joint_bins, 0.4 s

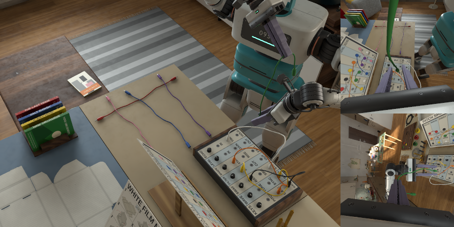R joints 137 16 -88 89 -52 50 -80, 387 171 586, 26 78 -57, -18 -54 -82, 2. L joints 94 56 -74 100 121 -86 -44, 437 159 320, -6 -54 -84, -100 6 3, 34. Torso joints 379. Base. Camera 1320 452 1325, -53 -41 -75, -62 79 0

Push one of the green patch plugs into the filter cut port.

128 128 128 128 128 128 128 1 128 127 128 129 127 129 129 0 128 128 128 128
